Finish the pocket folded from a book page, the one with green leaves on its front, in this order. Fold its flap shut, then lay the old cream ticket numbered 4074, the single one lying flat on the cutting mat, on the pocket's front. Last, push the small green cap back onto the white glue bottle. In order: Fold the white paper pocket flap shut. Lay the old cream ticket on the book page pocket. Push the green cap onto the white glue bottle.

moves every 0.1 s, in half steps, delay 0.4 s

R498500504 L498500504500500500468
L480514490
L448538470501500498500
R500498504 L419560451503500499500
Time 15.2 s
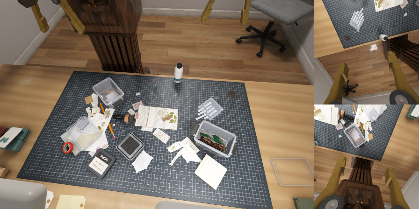C558 R427568363500600500401500512100e362515404 L547568369500600500401500512100e494484419

L401572442504500497500
L396576440
L394578439503500499500e440566423
L392578438503500499500
L391580435503500499500
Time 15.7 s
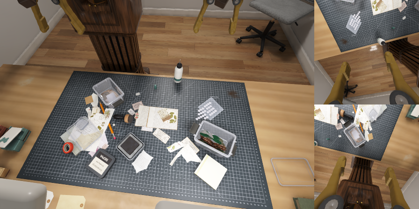C558 R427568363500600500401500512100e362515404 L540573365500600501401500512090e490486416

L393580436503500499500
L392580438503500499500
L396580440503500499500
L399580442
L406580447502500501500e478588440
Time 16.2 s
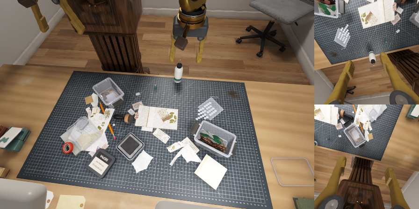C558 R427568363500600500401500512100e362515404 L517590351502600504401502512068e478495406

L415580451e485588444
L423578458500500500500e489592446
L430578461
L439576465
L443574470e505590453
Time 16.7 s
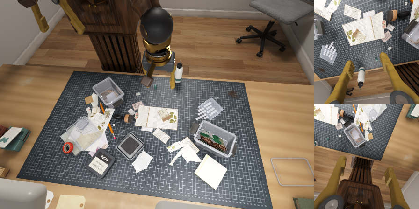C558 R427568364500600500401500512100e362515404 L497606338503600507401502512068e468508397

L456560476e510578461
L471540486
L485520495
hold
hold
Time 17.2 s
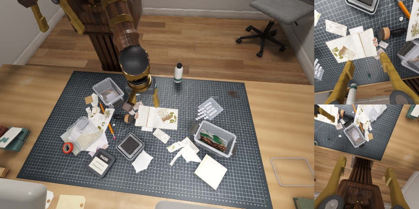C558 R427568364500600500401500512100e362515404 L485620331503600507401503512068e465520390

hold
hold
hold
hold
L502496505
hold
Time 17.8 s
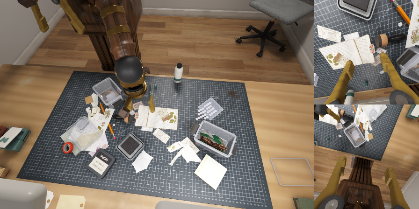C558 R427568364500600500401500512100e362515404 L481626329503600507401502512068e466524388

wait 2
L502512505
L502528505
L503540504500502500500
L503542504
L503536504
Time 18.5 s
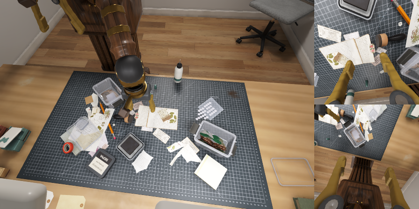C558 R427568364500600500401500512100e362515404 L481626329503600507401502512068e466524388

L502530505
hold
hold
L501502503
hold
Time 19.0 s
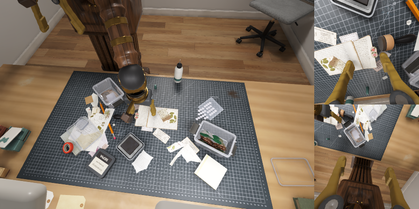C558 R427568364500600500401500512100e362515404 L482633329503600507401502513068e467528386

R501500503
hold
hold
L503500504499500502494
L503498504500500504500
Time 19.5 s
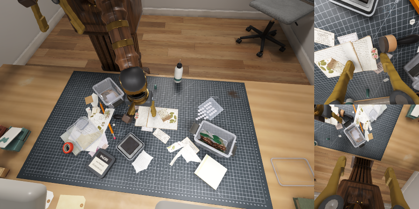C558 R427568364500600500401500512100e362515404 L482635329503600507401502513068e467530385

L505498503500500509500
L507496504502500514500
L507494504504500520497
L504492504504500524500
L504492504505500527500
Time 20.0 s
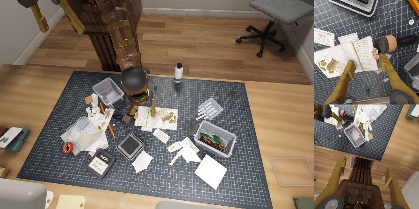C558 R427568364500600500401500512100e362515404 L482635329502600507401501514062e468530385

L504492504503500526500
L504492504504500524500
L504494504502500519500
hold
hold
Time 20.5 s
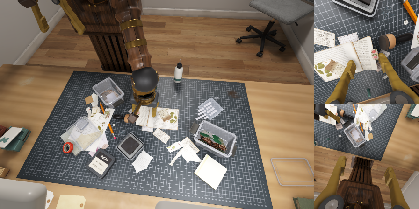C558 R427568364500600500401500512100e362515404 L483633329488599509402487514059e476528384

L502500505499498502497
hold
L502500505500500500500
hold
hold
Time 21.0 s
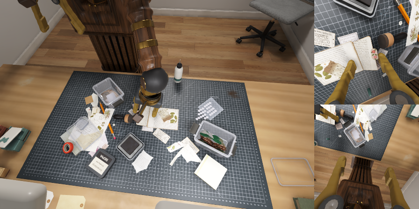C558 R427568364500600500401500512100e362515404 L483633329479597510404478514058e483528383

hold
L501500503500500500506
L500500504
L498500504
hold
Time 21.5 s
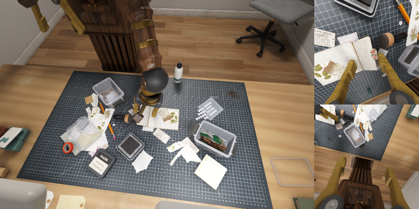C558 R427568364500600500401500512100e362515404 L484633329479597510403478514056e483528383

hold
L497502505498498486497
L497502505495498469496
L498498504494498457500
L503492504494498453500
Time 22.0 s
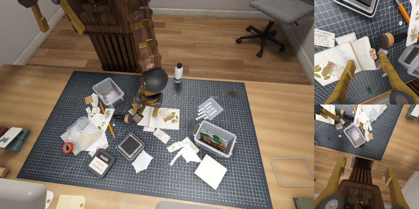C558 R427568364500600500401500512100e362515404 L483632329479597510403478514062e483528383

L513482502493498459500
L517474502495498469500
L524466501496500480500e490516497
L531462500
L541464498500500500500
